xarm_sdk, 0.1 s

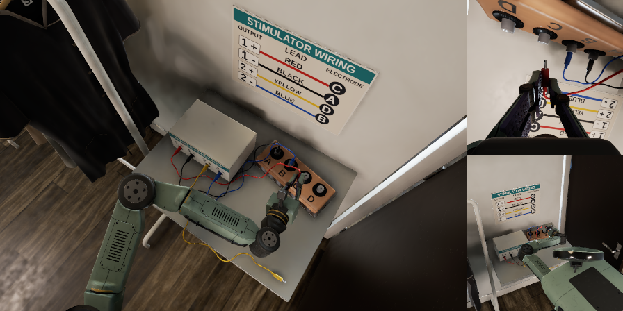R 842 -303 125, 96 -8 -25, 2 97 -24, 11. Base. Camera 441 -267 1020, 39 19 -90, 44 -90 0
arm.set_servo_cartesian([841.5, -302.9, 125.4, -136.5, 69.8, -139.4])
arm.set_gripper_position(77)
base.move(0.0, 0.0, 0.0)

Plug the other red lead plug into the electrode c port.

arm.set_servo_cartesian([858.1, -309.1, 120.9, -133.2, 77.2, -142.7])
arm.set_gripper_position(2)
